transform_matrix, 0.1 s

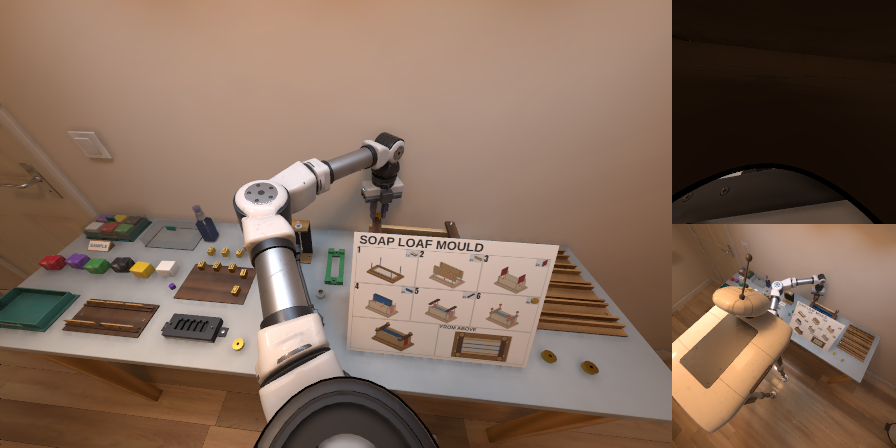R 833 -70 995, 0 0 -100, 32 -95 0, 24. Base. Camera 252 8 1487, 73 7 -68, 10 -100 0
matrix: 0.946 0.324 -0.002 0.833 0.324 -0.946 -0.003 -0.070 -0.002 0.002 -1.000 0.995; gripper: 0.024
base: 0.000 0.000 0.000

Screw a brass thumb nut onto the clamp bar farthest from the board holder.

matrix: 0.987 -0.158 0.006 0.835 -0.158 -0.987 -0.003 -0.070 0.006 0.002 -1.000 0.994; gripper: 0.000
